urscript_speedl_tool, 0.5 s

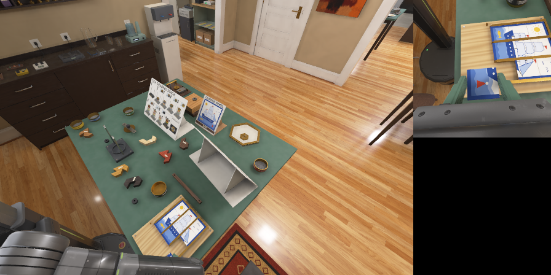R -155 806 88, -43 78 46, 73 0 69, 57. Base. Camera 1728, -1 73 68, 100 1 0

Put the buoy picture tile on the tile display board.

speedl(in_tool([-0.022, 0.001, 0.142, -0.01, -0.01, -0.01]), a=5)
rq_move(142)
set_base([0.000, 0.000, 0.000])
